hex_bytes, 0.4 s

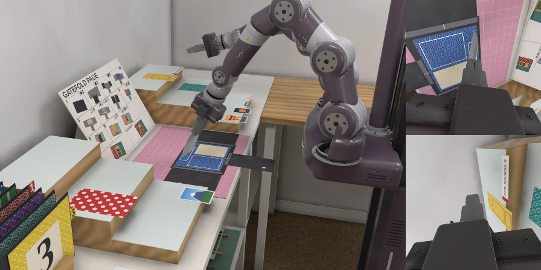R -45 480 1954, -92 31 23, 30 95 -8, 0. L -8 585 1329, -36 90 22, -77 -43 47, 0. Base. Camera 713, 1 41 91, 100 -2 0

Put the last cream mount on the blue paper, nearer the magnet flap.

805802802800800800FFF7058588579FF89E5E2FF1800800800
